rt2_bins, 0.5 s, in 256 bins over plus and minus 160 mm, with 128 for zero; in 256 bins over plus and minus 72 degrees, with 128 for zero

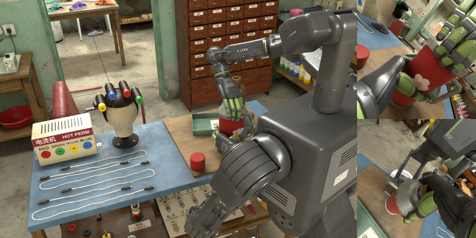R 474 -151 204, 1 0 -100, -98 20 -1, 96, tips 16 -15 122, 20 107 123, 3 104 125, -13 99 122, -28 100 105. L 473 -152 99, 47 -86 -21, -88 -47 -1, 96, tips 19 12 123, 23 -109 123, 5 -102 126, -12 -102 122, -28 -104 102. Base. Camera -324 632 859, 71 -47 -53, -58 -81 -5

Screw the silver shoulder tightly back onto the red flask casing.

0 128 128 128 128 128 64 15 127 127 128 128 128 128 128 128 128 128 128 128 128 128 128 128 128 128 128 128 128 23 128 128 128 128 128 128 128 128 128 128 128 128 128 128 128 128 128 128
